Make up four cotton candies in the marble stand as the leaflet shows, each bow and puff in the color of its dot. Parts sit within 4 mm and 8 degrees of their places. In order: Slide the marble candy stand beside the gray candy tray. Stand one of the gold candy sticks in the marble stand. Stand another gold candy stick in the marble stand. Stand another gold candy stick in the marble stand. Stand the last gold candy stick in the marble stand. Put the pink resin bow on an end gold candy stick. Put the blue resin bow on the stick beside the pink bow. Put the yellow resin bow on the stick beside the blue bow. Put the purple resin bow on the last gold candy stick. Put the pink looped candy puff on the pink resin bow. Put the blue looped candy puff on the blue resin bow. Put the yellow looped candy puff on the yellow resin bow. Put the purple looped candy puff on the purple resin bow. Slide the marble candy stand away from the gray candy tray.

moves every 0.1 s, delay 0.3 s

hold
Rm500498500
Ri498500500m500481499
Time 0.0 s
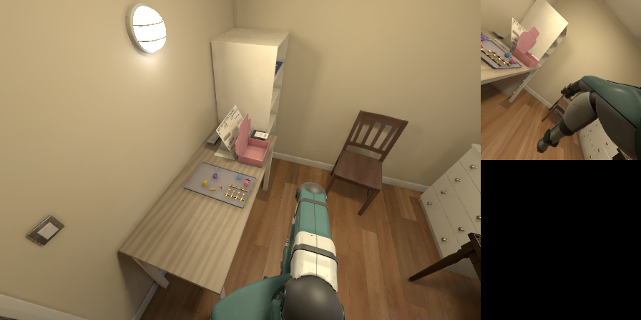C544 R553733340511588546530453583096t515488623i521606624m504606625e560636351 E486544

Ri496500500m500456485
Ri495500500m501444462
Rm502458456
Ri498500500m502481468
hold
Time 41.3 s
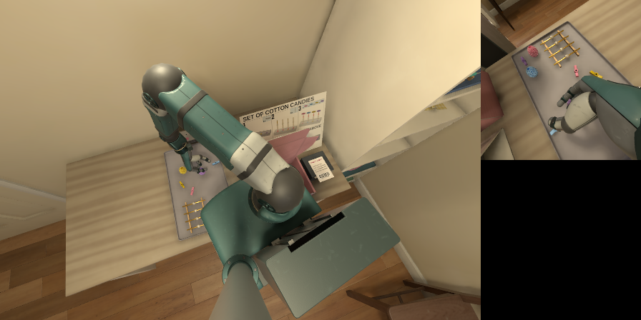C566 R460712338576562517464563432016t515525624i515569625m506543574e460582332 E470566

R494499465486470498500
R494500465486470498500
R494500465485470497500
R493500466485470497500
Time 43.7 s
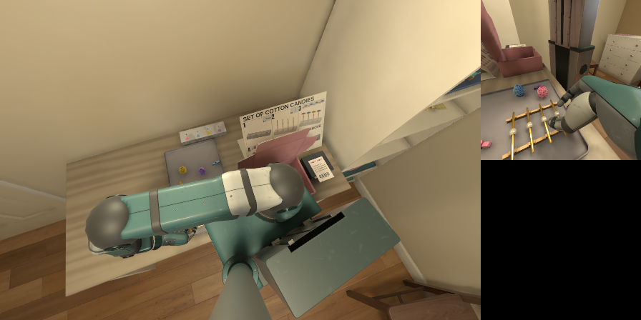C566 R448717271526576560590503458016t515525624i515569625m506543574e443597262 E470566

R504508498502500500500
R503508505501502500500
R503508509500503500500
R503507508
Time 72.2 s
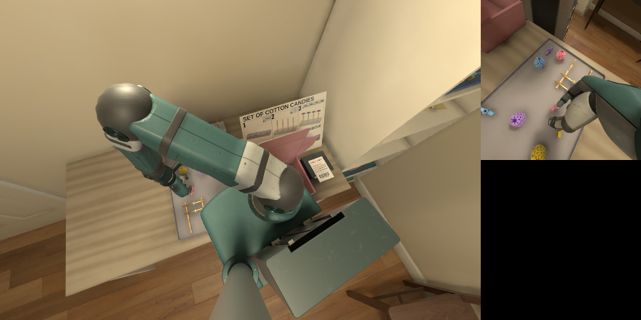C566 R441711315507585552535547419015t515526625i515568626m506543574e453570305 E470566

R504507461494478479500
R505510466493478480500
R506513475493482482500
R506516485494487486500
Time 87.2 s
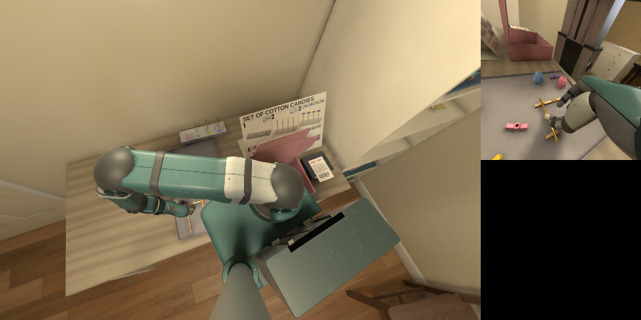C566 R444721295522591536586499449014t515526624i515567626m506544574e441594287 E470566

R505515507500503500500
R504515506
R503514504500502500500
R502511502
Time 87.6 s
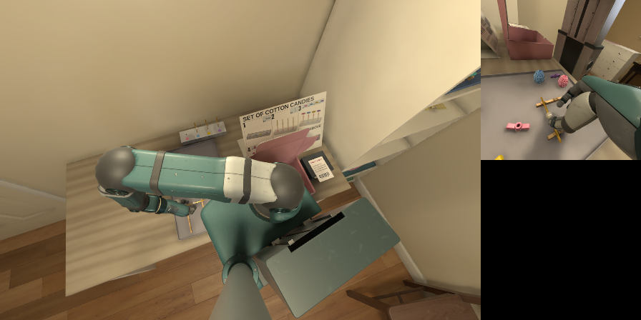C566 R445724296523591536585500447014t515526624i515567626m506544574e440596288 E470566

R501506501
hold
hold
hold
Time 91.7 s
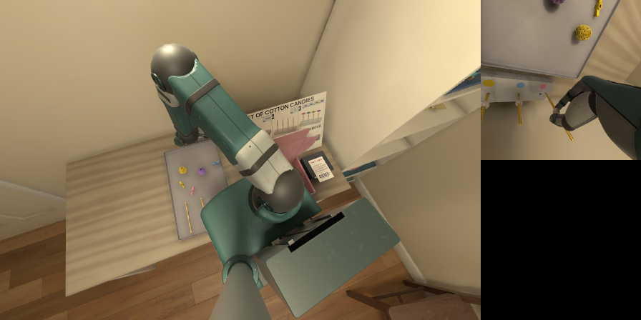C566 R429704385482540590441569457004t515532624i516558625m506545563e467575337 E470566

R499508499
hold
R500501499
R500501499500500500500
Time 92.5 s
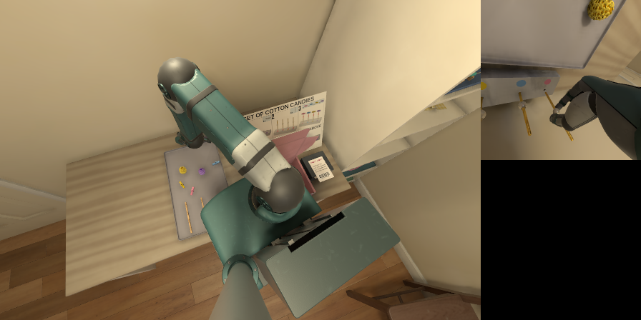C566 R428710389483533593430562465004t515532624i516558625m506545563e465585341 E470566

R498503501499501500500
R498503501
R498503501499500499500
hold
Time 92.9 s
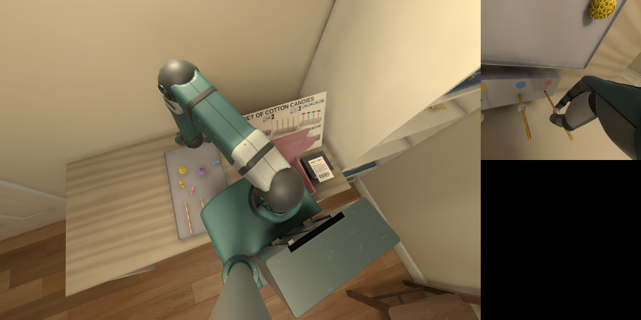C566 R427712390484535592431563464004t515532624i516558625m506545563e465586341 E470566

hold
hold
R500500501
R499501502
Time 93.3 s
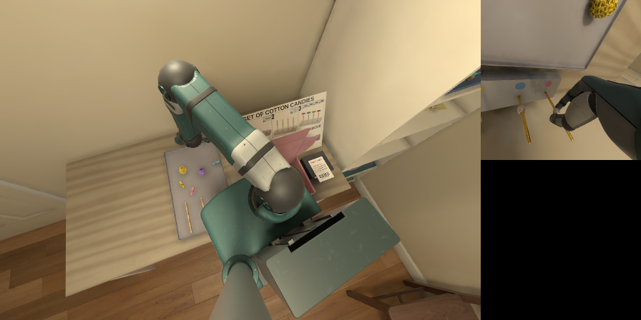C566 R427713390484536592431563464004t515532624i516558625m506545563e465587341 E470566

hold
R499502501
R499502500
R499502500
hold
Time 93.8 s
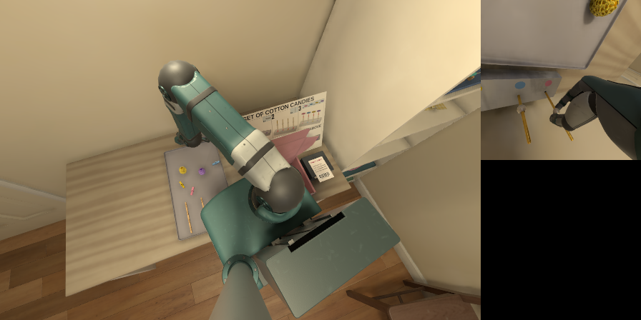C566 R426713391484536592431563464004t515532624i516558625m506545563e465587341 E470566

R500501500
R500501500
hold
hold
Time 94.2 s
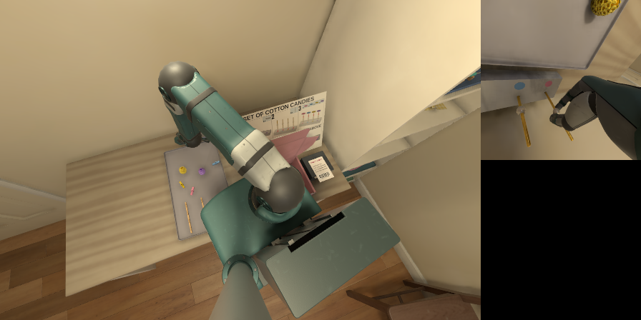C566 R426714391484536592431563464004t515532624i516558625m506545563e465588341 E470566

hold
R500500500
R500501500
hold
R500501500
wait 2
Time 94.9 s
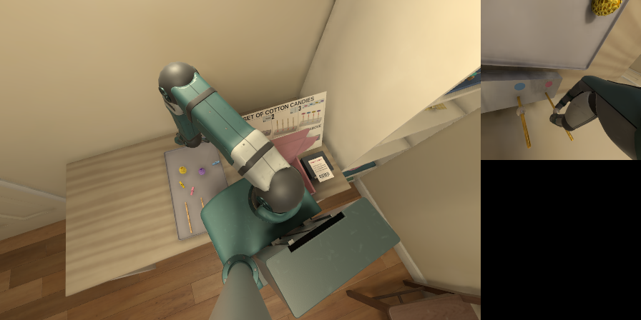C566 R426714391484536592431563464004t515532624i516558625m506545563e465588341 E470566

hold
R500502500
R500505500
R501506500
R501507500
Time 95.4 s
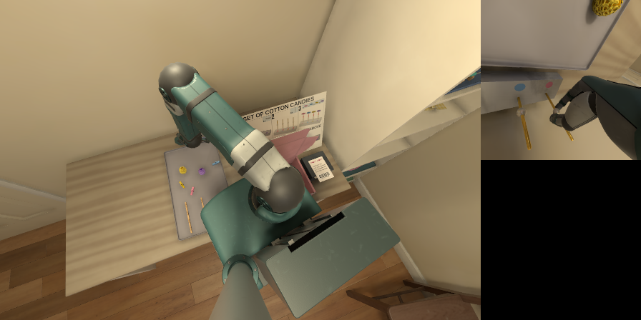C566 R426715391484536592431563464004t515532624i516558625m506545563e464589341 E470566

R501507499
R500506499
hold
R500501500
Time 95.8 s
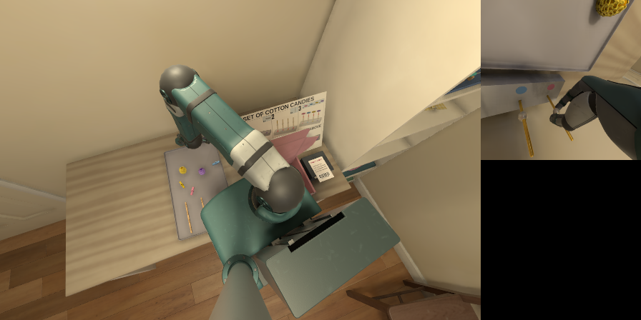C566 R426717391484536592431563464004t515532624i516558625m506545563e464591342 E470566

hold
hold
Rt500505499i501494498
Rt500502500i500498500
Rt500499500i500501500
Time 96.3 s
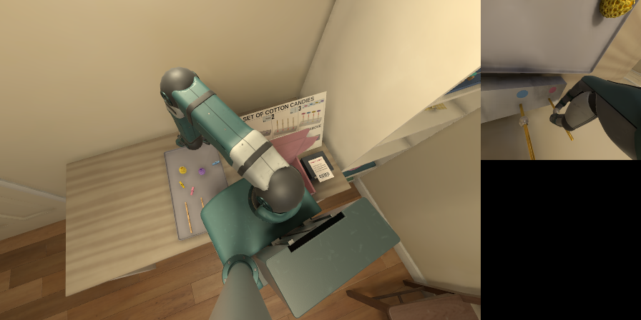C566 R426719391484536592431563464004t515532624i516558625m506545563e464592342 E470566

Rt500497500i499503500
Rt500495500i499505500
Rt500493500i499509500m500500502
Rt500497500i500507500m500499507
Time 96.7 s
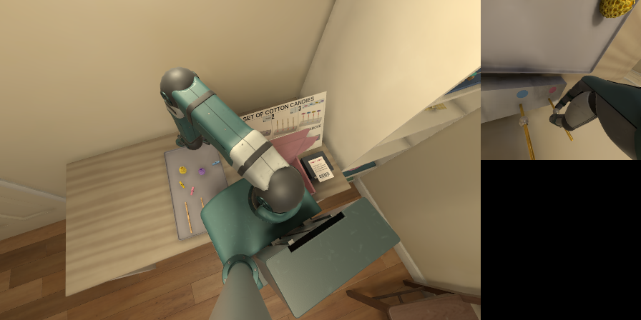C566 R426719391484536592431563464006t515531624i516559626m506545563e464592342 E470566

Ri500504500m500499505
hold
Rm500499504
hold
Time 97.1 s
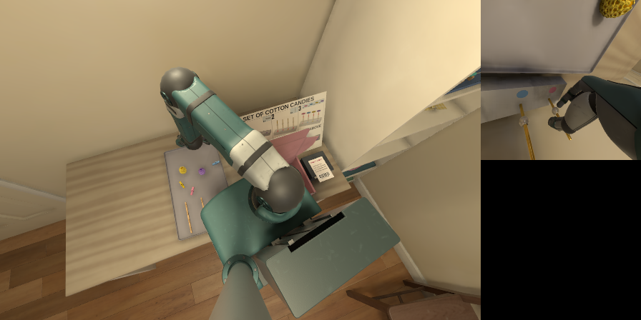C566 R426719391484536592431563464015t515526624i515567625m506544567e464592342 E470566

hold
R502499495m500500502
R505498490500499500500m500501502
R506497488
R506494488498501501500
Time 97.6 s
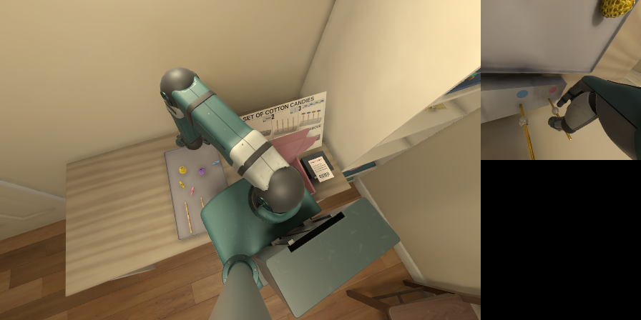C566 R426719391484536592431563464014t515526624i515568626m506542571e464592342 E470566

R508485490493506503500m500501501
R509475492489511506500
R510466495487515508500
R511460497486517508500
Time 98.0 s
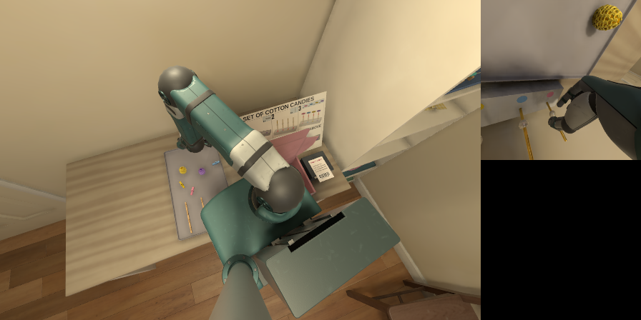C566 R428717386484537591431562463014t515526624i515568626m507543573e463590340 E470566

R512455500488517508500
R512452502490516509500
R513450503493514509500
R514449504494513509500
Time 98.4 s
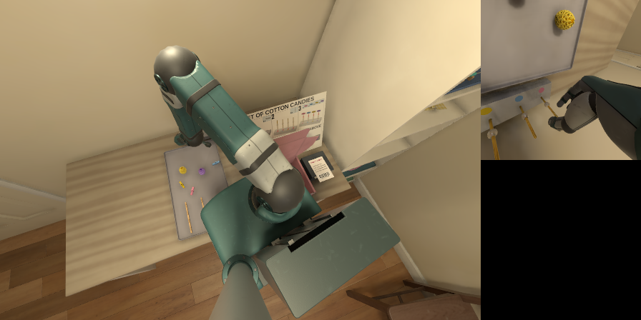C566 R433704383498553585418547468015t515526624i515568626m507544574e469573337 E470566

R514449504495513509500
R513449505496512509500
R513449505497512509500
R514449505497511509500
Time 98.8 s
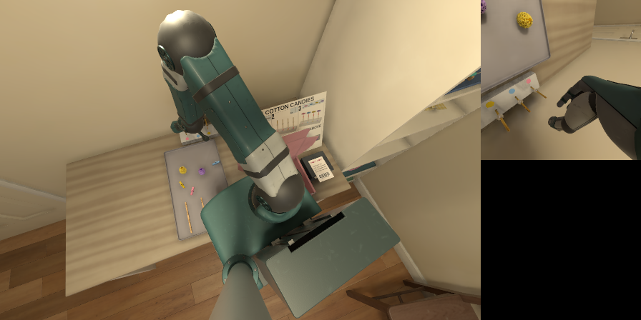C566 R439683383508563577407532483015t515526624i515568626m507544574e480554330 E470566

R514448505497511509500
R514448505497511509500
R514450504497511509500
R513453504496511509500
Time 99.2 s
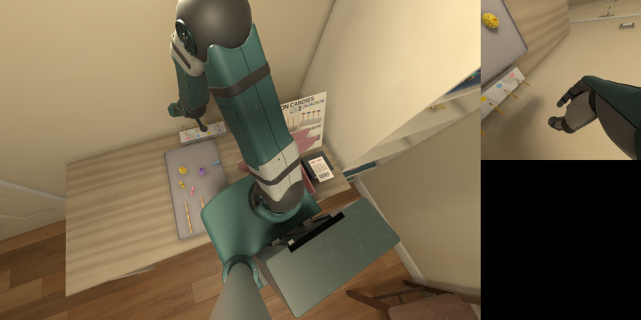C566 R444660384512569572402518499015t515526624i515568626m507544574e494539318 E470566

R511461503497509508500
R508471502498507505500
R504485502498504503500
R502495502
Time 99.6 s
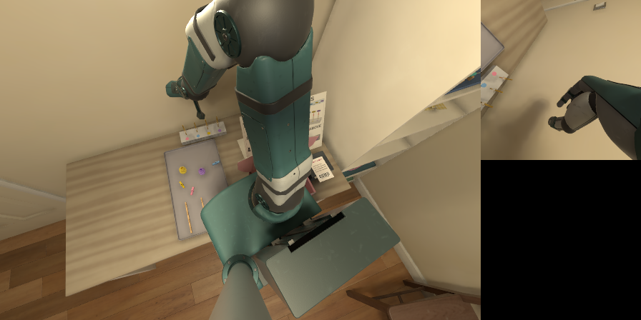C566 R450639386513574566401505515015t515526624i515568626m507544574e508530304 E470566

hold
hold
R500500500
hold
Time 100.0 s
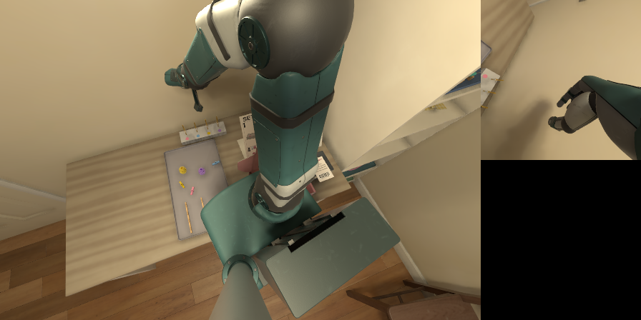C566 R452631386513577563402500521015t515526624i515568626m507544574e513528299 E470566

B500500499
B498500495
B496500490
B494500485
B492500480
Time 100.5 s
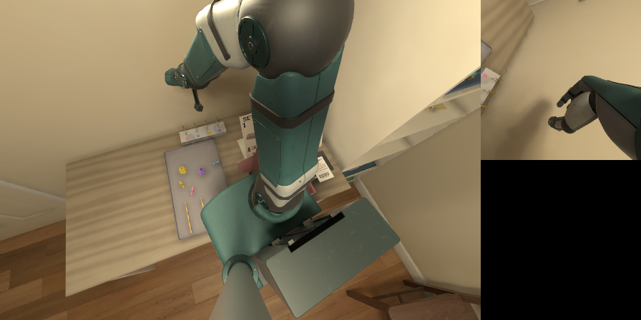C566 R452631386513577563402500521015t515526624i515568626m507544574e513528299 E470566

B490500474
R501500500 B488500469
B487500465
B485501460
